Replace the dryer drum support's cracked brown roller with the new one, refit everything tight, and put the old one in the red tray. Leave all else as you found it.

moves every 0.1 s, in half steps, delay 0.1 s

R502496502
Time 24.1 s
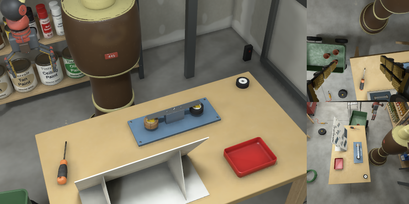C545 R376728529500600501596499528132e404582595

B502503500
B508510500
B517519500
B525529500
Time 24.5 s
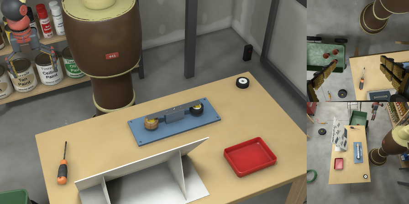C545 R378727528501600501596499528132e406582594

B531537499
B536543499
B539546500
B540546500
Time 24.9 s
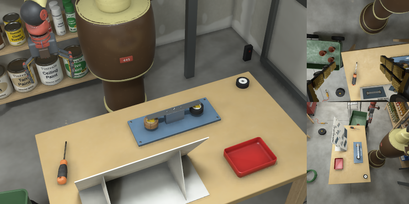C545 R398727519500600501596499528132e423582587

B538544499
B535541499
B530535500
B523526500
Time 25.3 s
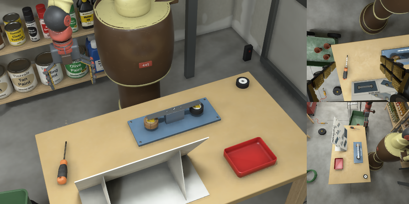C545 R418728510500600501596499528132e443582577

B514516500
hold
hold
R494498504
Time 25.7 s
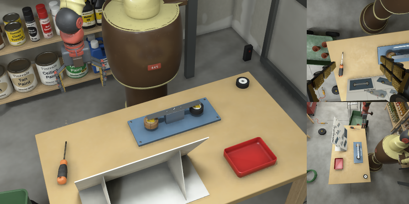C545 R425727507500600501596500528132e453581573

hold
hold
hold
hold
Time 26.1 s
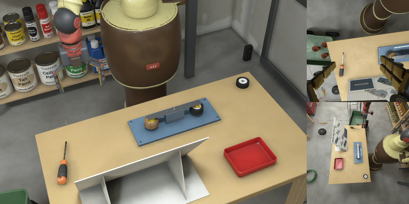C545 R424728507501600501596499528132e452582573

hold
hold
hold
R500500496500512500460
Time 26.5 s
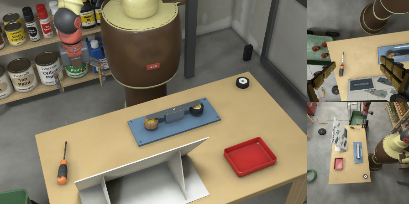C545 R424728507500600501596499528132e452582573

R498506488498526500460
R491514472498550502460
R485522462498572502500
R481526453498590500500
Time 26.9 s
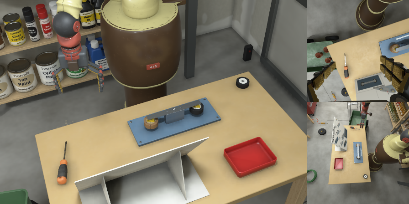C545 R423730503500600501600500503131e451583571

R480530449498596500460
R478530449498600500460
R480530449498600500463
R480530449498600500500
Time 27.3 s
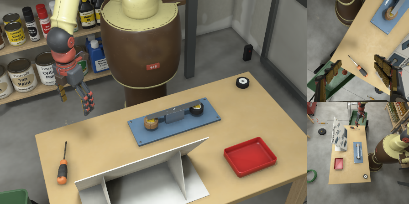C545 R419737492500600501579501439099e448591561

R480530449498600500500
R480530449498600500500
R478528447496600500500
R480528447496600500500
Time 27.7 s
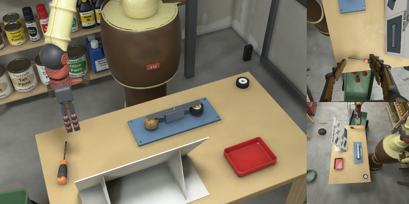C545 R414744481500600501521501402076e444600552

R480530449498602500500
R480530449498602500500
R478530447498602500500
R480530447498600500500
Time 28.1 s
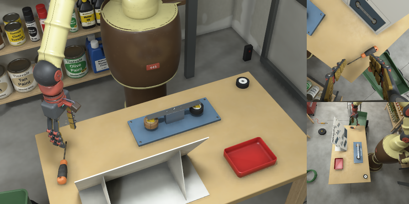C545 R410751469500600501451501413076e441610543

R480530449498600500500
R481528451498596502500
R483524454498590502500
R487520466496570500500
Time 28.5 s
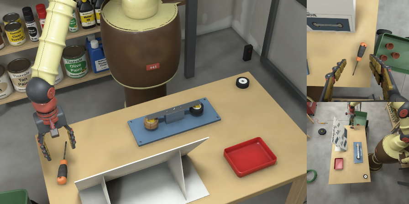C545 R406758458500600501407501464076e438621536

R491510478496546500500
R496502492498522502500
hold
hold
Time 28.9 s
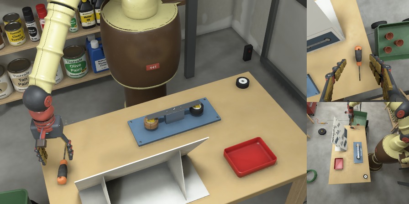C545 R404760454500600501400500492076e436627532

hold
R502498502
hold
hold
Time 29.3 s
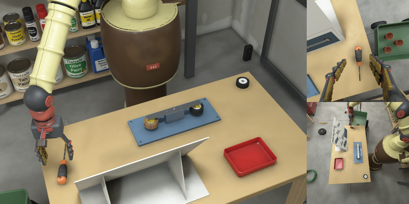C545 R404760454499600500400500492076e437627532

R502494504
R504492506
hold
hold
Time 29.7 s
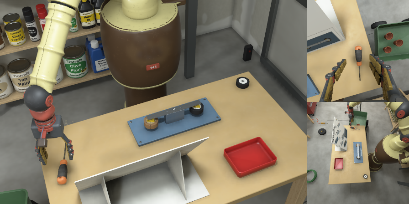C545 R405760454499600500400499492076e437626532

hold
R500512504500502500480
R498528504
R496556506
R494570506
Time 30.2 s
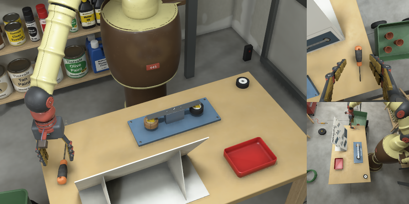C545 R405763454500600501400500493075e436628532

R496578508498502500500
R498570504
R500554502
R502538504
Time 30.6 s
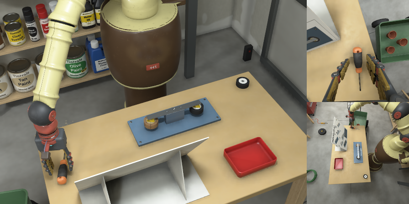C545 R403778455500600500400500493056e434639529

R502520502
R502510502
hold
hold
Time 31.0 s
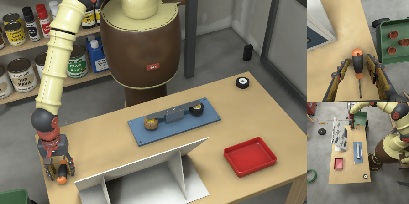C545 R403784455500600500400500493056e434643527

R502496504500500500471
hold
hold
hold
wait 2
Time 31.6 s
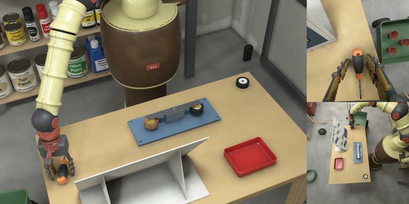C545 R404785455500600500400500493053e434643527

hold
hold
hold
hold
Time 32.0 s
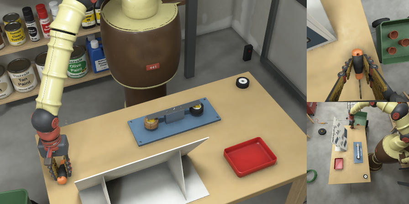C545 R404785455500600500400500493033e434643527

R500496502500500500493
hold
hold
hold
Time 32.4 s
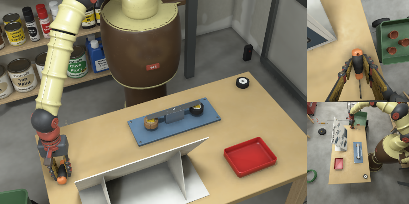C545 R403785455500600500400500493032e434644527

hold
R502496504500500500504
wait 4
R502494504
hold
hold
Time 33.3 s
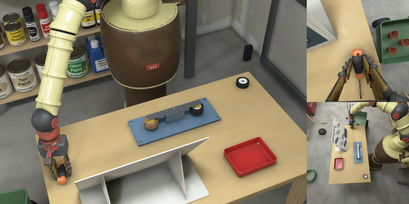C545 R404785455500600500400500493032e434643527

hold
R504482508500498500500
R512470516500494500500
R529456533498484500500
R548450555498470500500
